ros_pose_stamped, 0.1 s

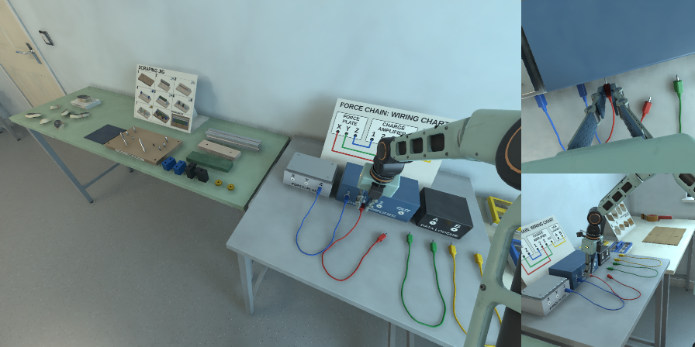R 577 249 918, 20 6 -98, 29 -96 0, 13. Base. Camera -18 190 1522, 54 48 -69, 67 -75 0
pose: {position: {x: 0.5773, y: 0.2489, z: 0.9180}, orientation: {x: -0.984, y: -0.146, z: -0.103, w: 0.014}}
gripper: {position: 0.0130}
base: {forward: 0.0000, left: 0.0000, turn_left: 0.000}

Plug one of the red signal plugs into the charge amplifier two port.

pose: {position: {x: 0.5846, y: 0.2514, z: 0.9180}, orientation: {x: -0.984, y: -0.146, z: -0.103, w: 0.014}}
gripper: {position: 0.0002}
